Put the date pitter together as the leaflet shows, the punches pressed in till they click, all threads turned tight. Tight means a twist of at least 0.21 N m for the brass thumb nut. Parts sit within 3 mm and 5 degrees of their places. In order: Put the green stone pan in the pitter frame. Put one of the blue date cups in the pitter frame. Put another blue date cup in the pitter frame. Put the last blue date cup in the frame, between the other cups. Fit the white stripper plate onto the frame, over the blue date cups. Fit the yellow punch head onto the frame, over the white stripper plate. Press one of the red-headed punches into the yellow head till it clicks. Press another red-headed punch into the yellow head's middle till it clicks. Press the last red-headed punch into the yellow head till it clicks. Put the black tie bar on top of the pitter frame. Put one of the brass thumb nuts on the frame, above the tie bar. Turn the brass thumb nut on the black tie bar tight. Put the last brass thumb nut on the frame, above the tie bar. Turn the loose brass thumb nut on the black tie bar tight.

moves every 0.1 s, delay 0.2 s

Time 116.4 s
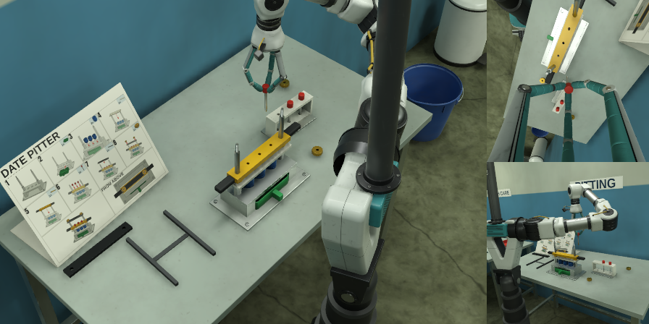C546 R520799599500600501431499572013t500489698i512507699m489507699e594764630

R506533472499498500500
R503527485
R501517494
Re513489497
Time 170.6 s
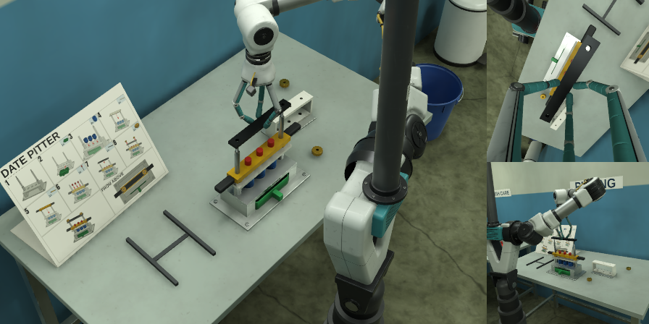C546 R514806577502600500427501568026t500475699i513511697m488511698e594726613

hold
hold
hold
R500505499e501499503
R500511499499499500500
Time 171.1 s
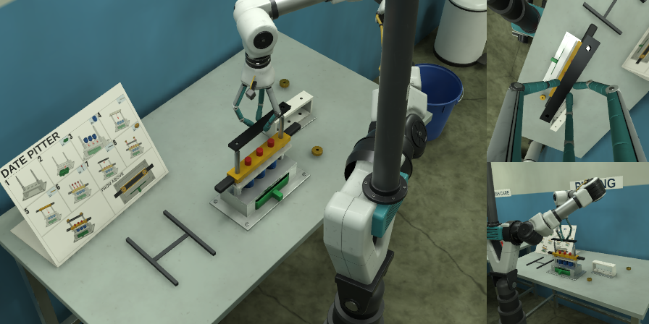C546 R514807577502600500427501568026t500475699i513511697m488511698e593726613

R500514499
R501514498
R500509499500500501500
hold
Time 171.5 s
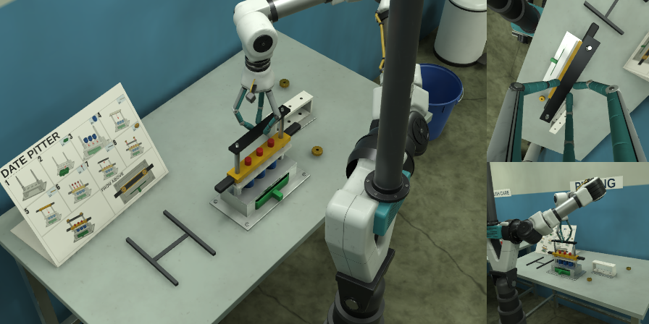C546 R514811577502600500426502568026t500475699i513511697m488511698e593726614

hold
hold
Rt500509498i496495498m503493498
Rt500503499i499498499m501498499
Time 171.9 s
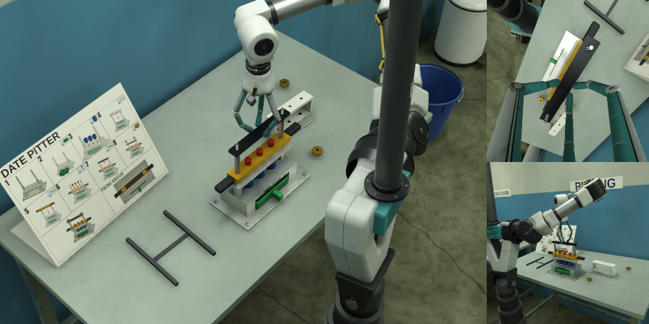C546 R514813577501600500426501568026t500475699i513511697m488511698e593727614

Rt500499500i501500500m499500500
Rt500499500i501500500m499501500
Rt500498500i502501500m498501500
Rt500498500i503501500m498501500
Rt500495500i508503501m493503501
Ri510503501m490503501
Rt500498500i509502501m490502501
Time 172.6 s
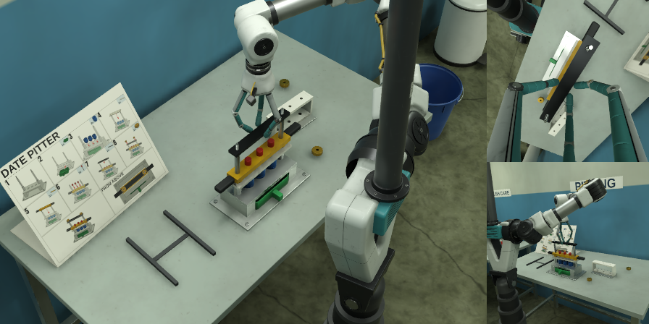C546 R514813577501600500426501568032t500472699i515513697m486513698e593727614

Rt500501500i505501501
Rt500501500i503500501m497500501
Rm498500501
hold
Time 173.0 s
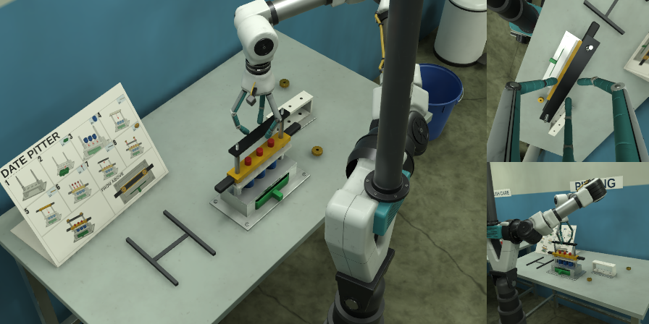C546 R514813577501600500426501568047t500468699i525515699m475515699e593727614

hold
R502489499t500502500i498499500m502499500e504496500
R505479502500501500500t500506499i493496499m508495498
R516468509500504500500t500501500i499499500m502499500
R528464518500507500500t500505499i494497499m506496499
R539464527501510500500t500499501i502501501m497502501
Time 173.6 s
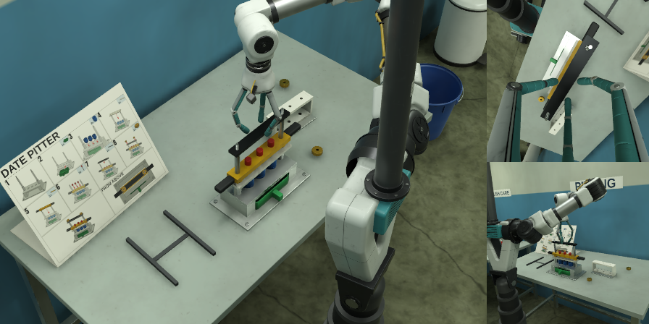C546 R514810577501600500427501568043t500471699i524514699m476514699e594725614

R546469531501512500500
R550480533501514499500i503502501
R550494533500515499500t500499500
R546516531500515499500
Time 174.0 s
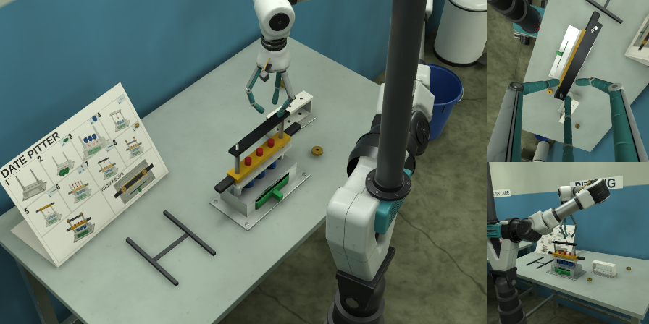C546 R525799585500600500433501575041t500473700i523513700m477513699e609729614

R540535526500515499500
R534548522501514499500
R530554520501514499500
R529555519501513500500
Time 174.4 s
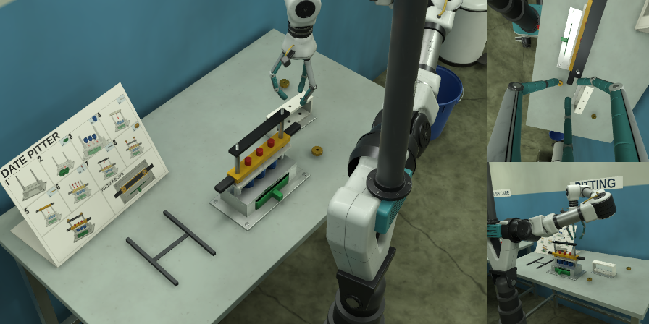C546 R542804597500600499449501586043t500472700i524514700m476514700e628751616

R529556518501513500500
R529557518501514500500e530580481
R526558516501514500500
R521560513501511500500e526552475
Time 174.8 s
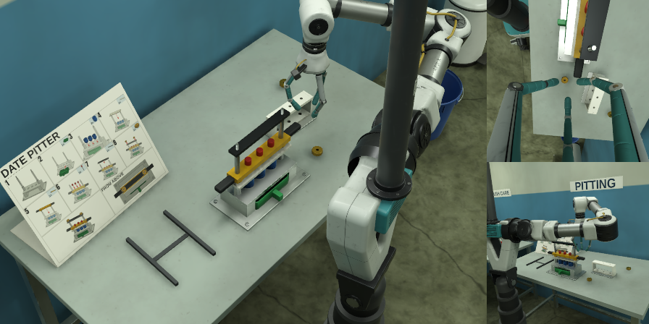C546 R550820603500600499461501592043t500472700i524514700m476514700e635770615

R516562509e524539476
R510563505
R505561502
R502552500
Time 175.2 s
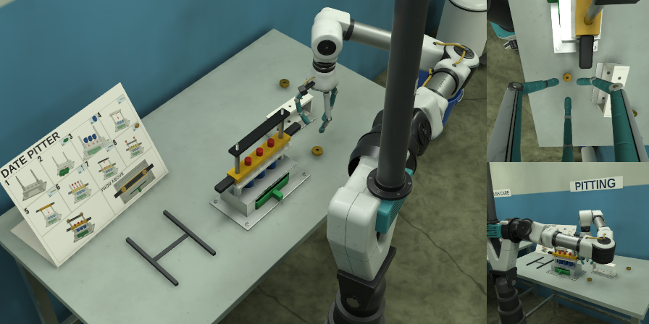C546 R558840609500600499473501596043t500472700i524514700m476514700e644789607

R500541499
R500525499
hold
hold
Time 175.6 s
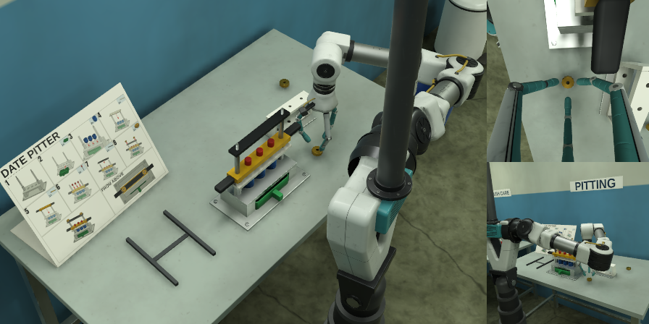C546 R559859610500600500473500596043t500472700i524514700m476514700e647794604

hold
hold
hold
hold
R500502498
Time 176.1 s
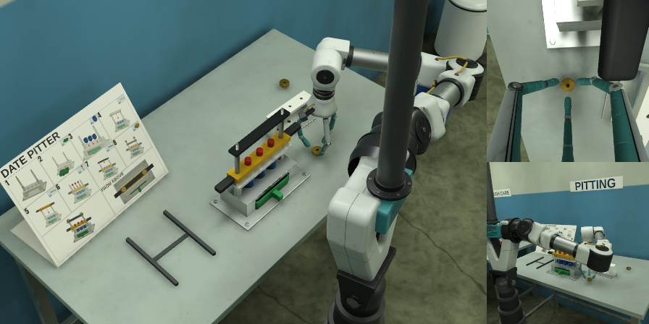C546 R559862610500600500473500596043t500472700i524514700m476514700e647795603

R500506498
R500509499
R500510499
R500509499
R500508499
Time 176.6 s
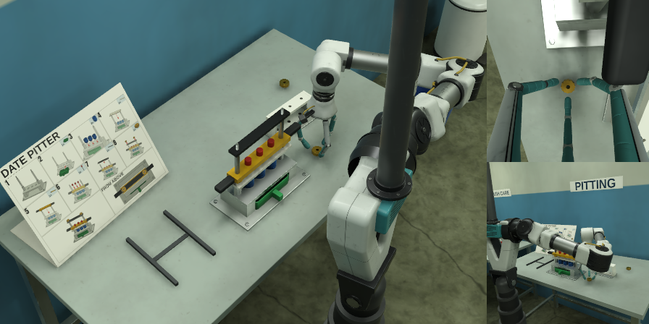C546 R559864609500600500473500596043t500472700i524514700m476514700e648795603

R500505499
hold
hold
hold
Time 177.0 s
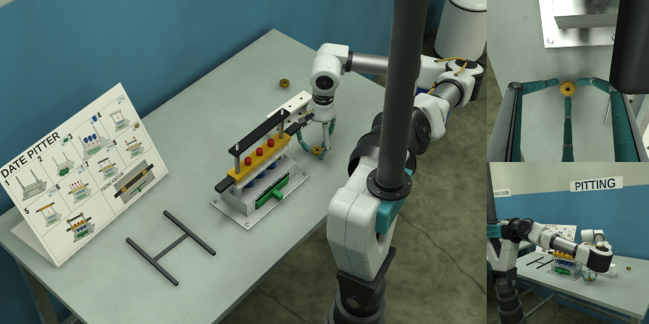C546 R559867610500600500473500596043t500472700i524514700m476514700e648795603

Rt500503500i497498500m502498500
Rt500509500i495497500m507496500
Rt500506500m509495500
Rt500505500i495497500m505498500
Rt500501500i495497500m500500499
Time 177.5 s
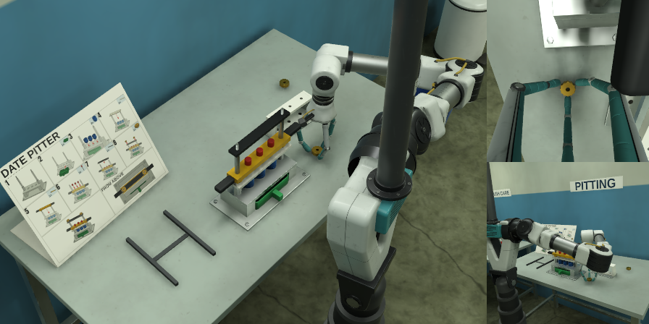C546 R559867610500600500473500596033t500478700i520512700m480512700e648795603

Rt500505498i495497498m504497498
Rt500507497i494496497m508495497
Rt500506498i496497498m507495498
Ri494497498m508495498
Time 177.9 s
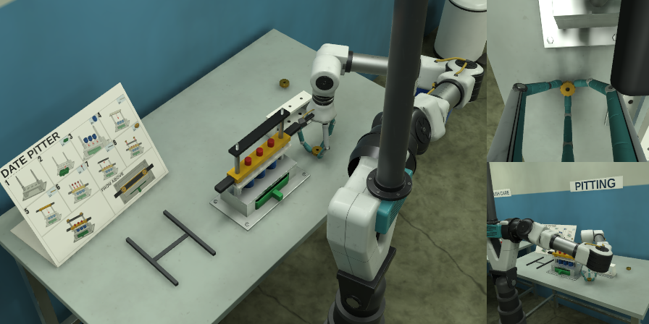C546 R559867610500600500473500596029t500480699i518510700m482511699e648795603

Rm507494498
hold
hold
R500488499
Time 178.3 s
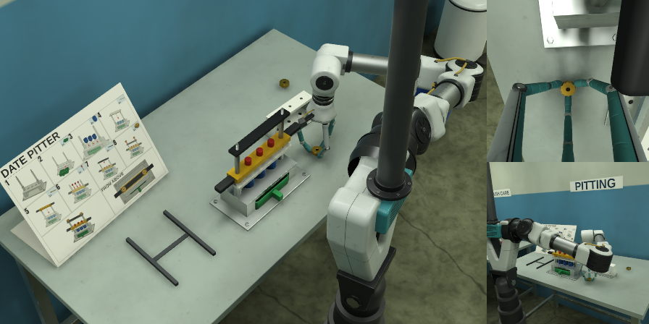C546 R559867610500600500473500596028t500480699i518510699m483510699e648795603

R500476499
R499458498
R499445498
R496436496t500506499i492496498m508494498
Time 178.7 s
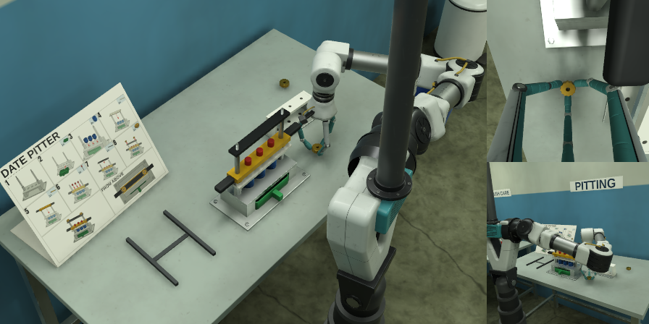C546 R559863610500600500473500596028t500480699i518510699m482510699e648795603

R493433495500500499500t500507498i491495497m509493497
R488432491t500508498m510493497
R484433489
R479435485500499500500
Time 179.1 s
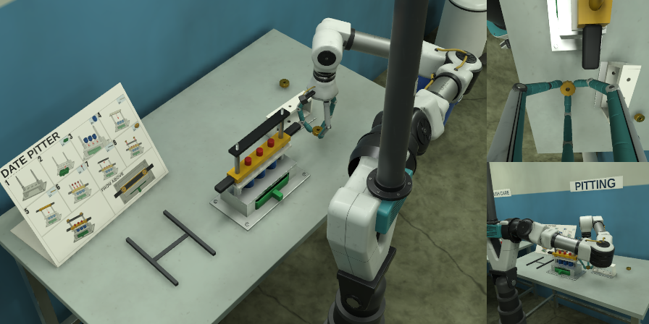C546 R558843609500600500473500596027t500480699i518510699m482510699e645791606

R474438483
R469441480500499500500
R466443478500499500500
R464445476500498500500e465433507
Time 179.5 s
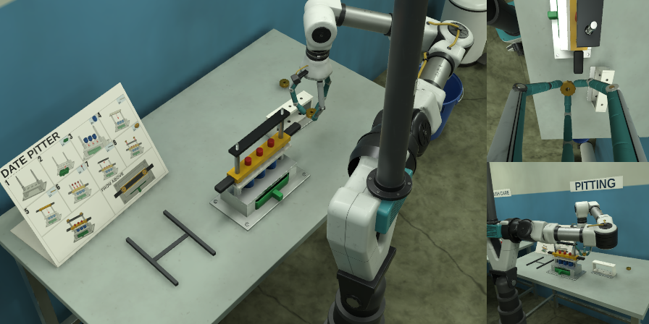C546 R549820604500600500472500596027t500480699i518510699m483510699e634767615

R463446475
R465452476
R468459479499499500500
R476472483
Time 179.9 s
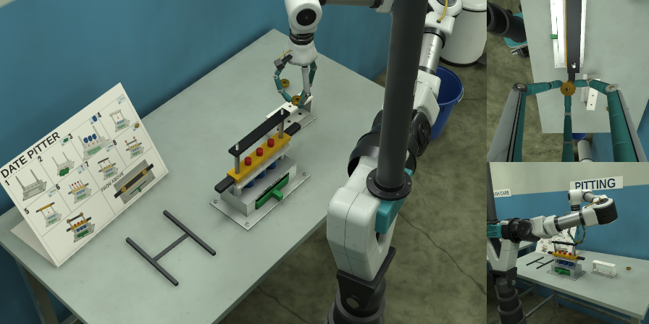C546 R539805597501600501471500596027t500480699i518510699m483510699e625749617

R483484488
R491494493500499501500
hold
Rm509492496
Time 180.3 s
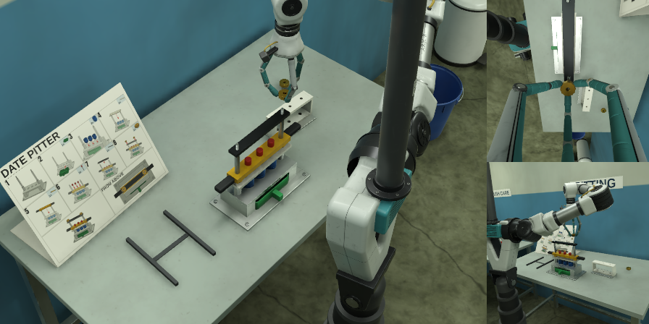C546 R531796592501600500470500595027t500480699i518510699m483510699e615735615

hold
hold
hold
hold
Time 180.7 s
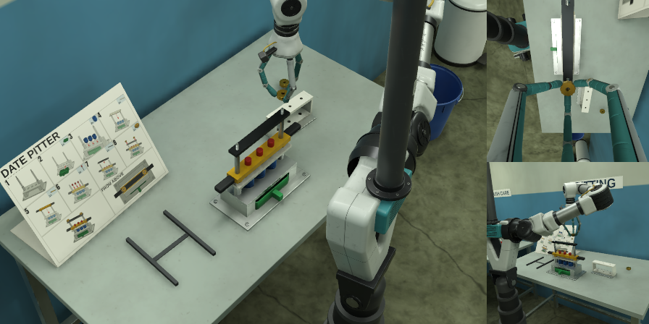C546 R530796592500600500469500595027t500480699i517510699m482510699e615734615

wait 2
R500505498
R500512498
R501518498
R501520498
R500518498
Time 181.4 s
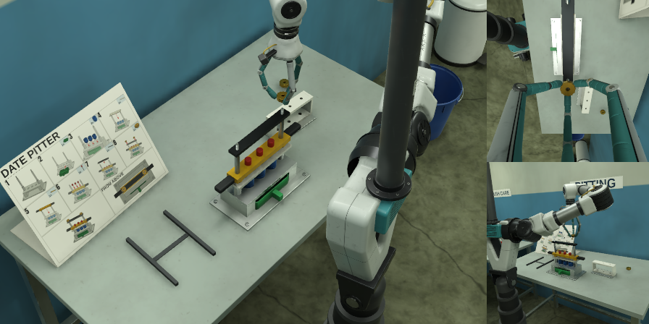C546 R530800592500600500469500595027t500480699i517510699m482510699e615736616

R500515498
R500510498
hold
hold
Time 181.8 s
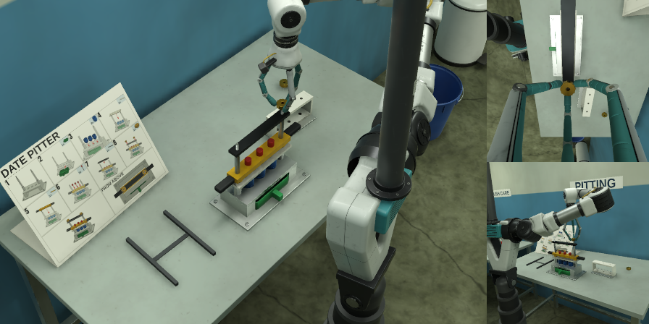C546 R530805592500600500469500595027t500480699i517510699m482510699e615737616

Ri492494497
hold
hold
R500503498
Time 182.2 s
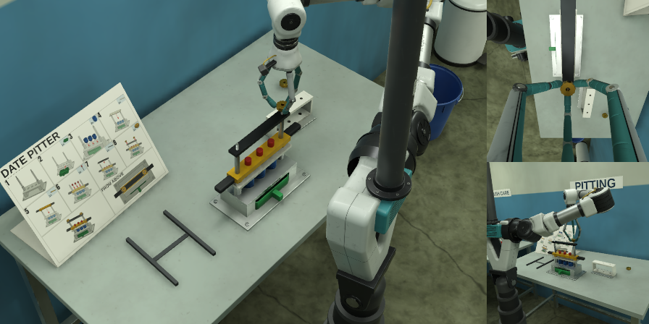C546 R530806592500600500469500595027t500480699i517510699m482510699e615738616

R500506499500504500500
R500507499500523500500
R500504499500545500500e503505501
R500500498500563500500
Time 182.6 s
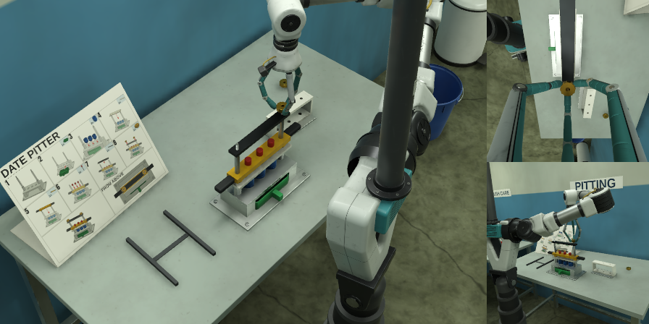C546 R530808592500600500476500597027t500480699i518510699m482510699e615738616

R500499498500570500500
R500499498501573500500
R500499498501573500500e504497498
R500498498501573500500
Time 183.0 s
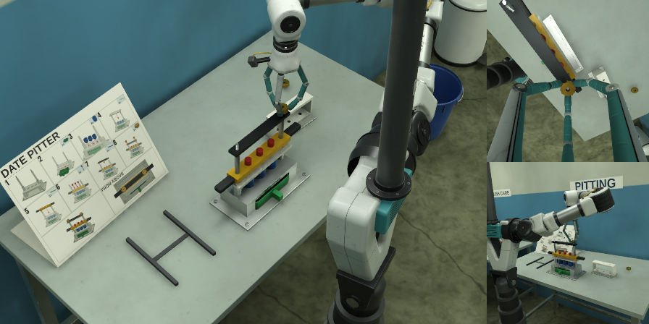C546 R530808592500600499537500593027t500480699i518509699m483510699e615737616

R500499498500570500500i491496498m509492497
R500498498500551500500
hold
hold
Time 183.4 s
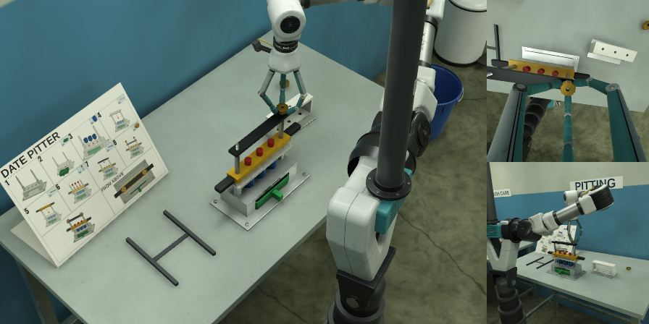C546 R530808592500600500593500537027t500480699i518509699m483510699e615735615

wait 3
R500499499t500504499i495498498m504495498
Rt500499500i499500500m500500501
Ri501500500m499500500
Rt500498500i502501500m499501500
R500499498t500498500i502501500m498501499
Rt500497500i502502500
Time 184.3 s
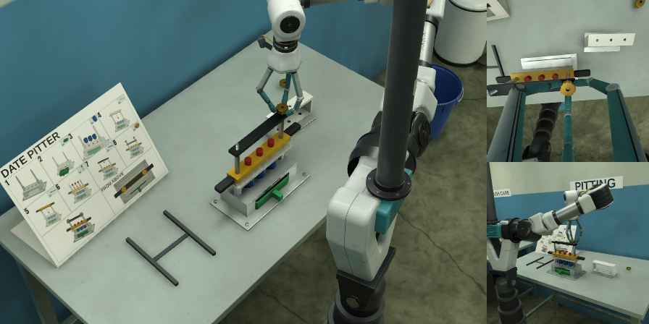C546 R530808592500600500597500522031t500478699i520510700m482511699e616733615

Rt500495500i504503500m495503500
Rt500495500
hold
Ri501501500m498501500
R504498503
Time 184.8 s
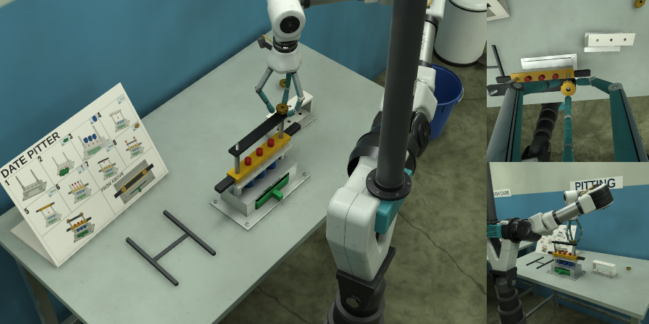C546 R530808592500600500597500522041t500473699i524513700m477514699e616733615

R511498511501497501500
R516498517501495501500
R519498517501493501500
R519498513500493500500t500502500
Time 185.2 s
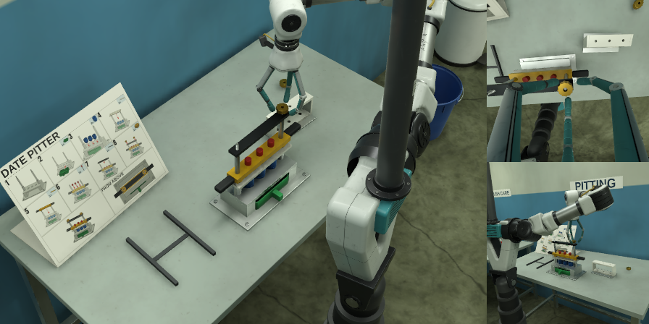C546 R532808594500600500597500524044t500472699i524514700m476515699e617735615

R520499507500493499500
R521499499500493499500t500507499
R521499490500492499500t500509499
R516499481500492499500t500508499
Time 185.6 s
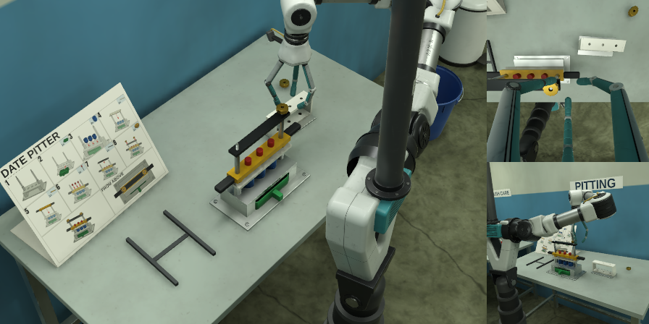C546 R537808599499600500595501531048t500466700i525514700m476515699e624743615

R507498474500491499500
R495498477501492499500t500499500
R486499483500492500500t500496500e488488501
R482499489500493500500t500493501
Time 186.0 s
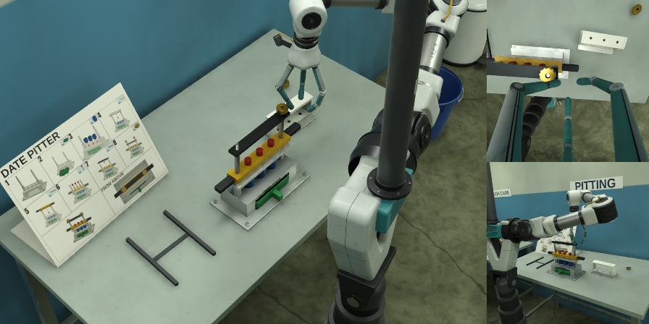C546 R542808595499600500592500539040t500478699i525514700m476515699e627747615

R479499496500493501500t500489502
R478499504500494501500t500489502
R479499512500494501500t500489502
R485500519500494500500t500493501
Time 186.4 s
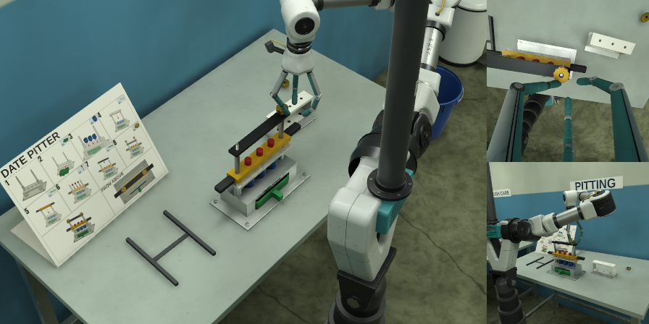C546 R538808590500600500588500547040t500477698i525514700m476515699e622741615

R493500521500494500500t500499501
R502499519500493501500t500501500
R509498517500493501500t500503500
R514499513501493500500t500506499
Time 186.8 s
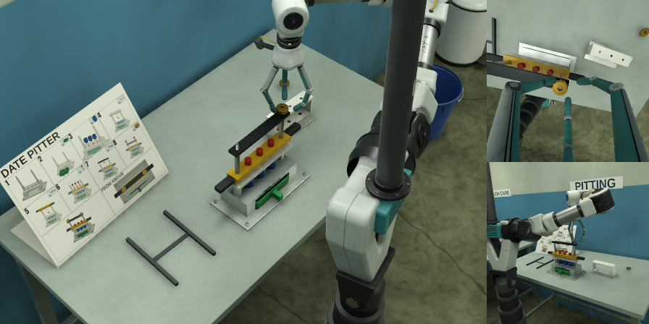C546 R533808596500600500585500553048t500465701i525514700m476515699e619738615

R519499507501493500500t500507499
R521499499501493499500t500510498
R521499488500492499500t500510498
R516498479500492499500t500507499
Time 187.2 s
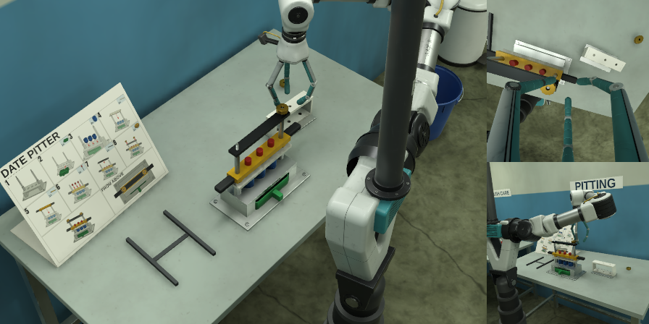C546 R536808602499600500581501559047t500466700i525514700m476515699e623743616

R505498476500492500500
R493498479500492500500t500499500
R486499482500492500500t500495501
R482498488500493500500t500492502
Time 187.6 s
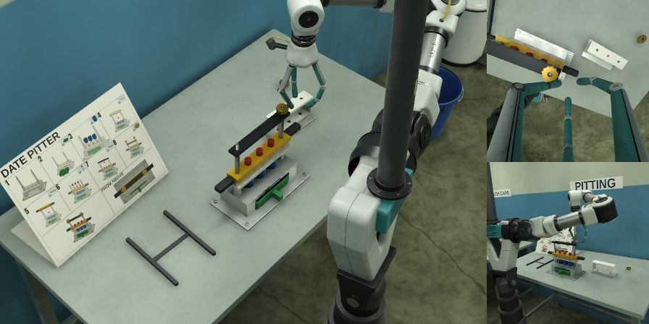C546 R541808597499600500576500565039t500479698i525514700m476515699e627747616

R478498495500493500500t500488502
R476498503500494501500t500486503
R476499512500494501500t500487502e488494502
R484500518500494501500e494502502
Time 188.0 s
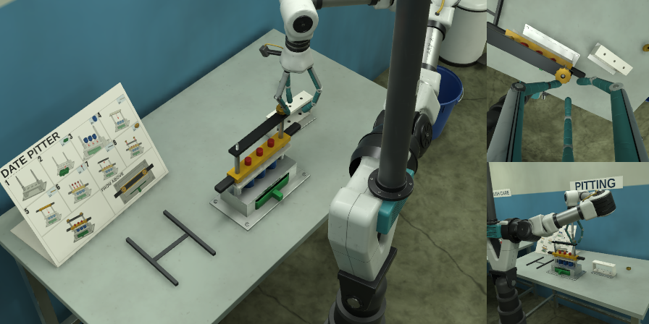C546 R537808592500600500569500572042t500474699i525514700m476515699e622740615

R494500519500494500500t500501500e501508503
R502498518500494501500t500505499e508514502
R508499517500493500500t500506499
R514499514500493500500t500509499
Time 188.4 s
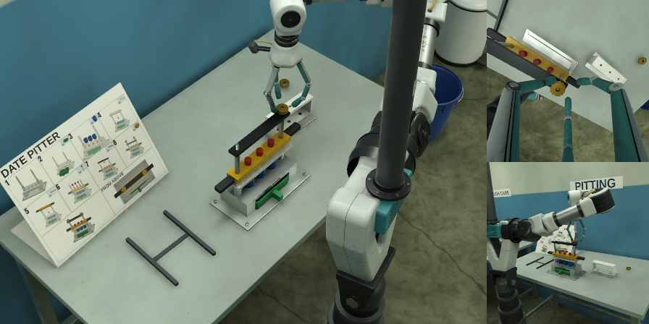C546 R531808598500600500564500577049t500464701i525514700m476515699e618738616

R520499507501493500500t500510498
R522499498501493500500t500509499
R522499486500492499500t500509498
R513498480500492500500t500501500
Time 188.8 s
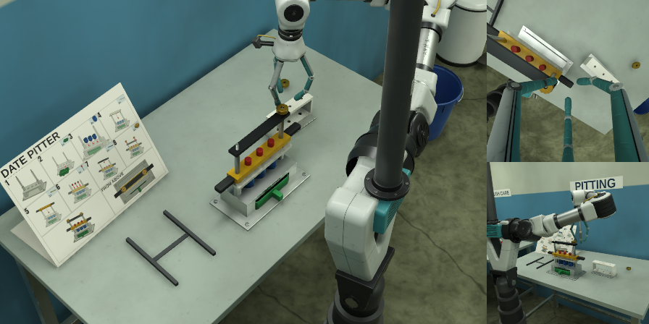C546 R534808604499600500559501581044t500472699i525514700m476515699e622743616

R502499479500492499500t500498500
R493499480500492500500t500495501
R487498481500492500500t500491502
R481498486500493500500t500487503
